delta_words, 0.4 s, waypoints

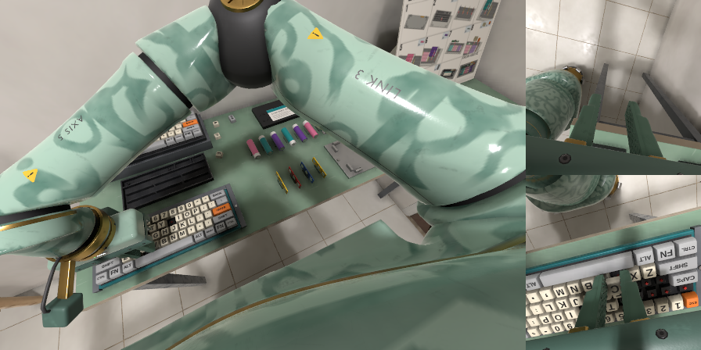R -235 387 55, 1 100 1, -92 1 -39, 17. L -503 319 -44, 0 100 0, -41 0 91, 30. Base. Head -24 60. Camera 439, 0 87 50, 100 0 0

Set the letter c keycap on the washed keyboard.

R left 4 down 3 near 3 ccw 1 close 5 L right 0 B500500500 E500500
